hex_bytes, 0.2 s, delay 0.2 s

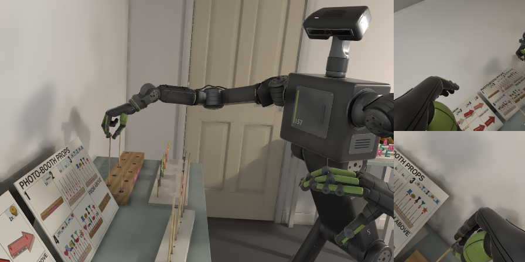R -299 358 1263, -19 96 -18, -93 -24 -27, 3, tips 15 36 124, 16 58 127, 4 50 122, -10 40 66, -22 38 59. L 246 264 550, -74 62 28, 58 79 -21, 96, tips 15 12 123, 21 -106 124, 4 -106 125, -13 -107 122, -28 -104 102. Base. Camera 1371, 2 24 97, 100 -8 0

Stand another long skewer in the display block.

81682B75C800800800F35800800800800800800800800800800800800800800800800800800800800800000800800800800800800800800800800800800800800800800800800
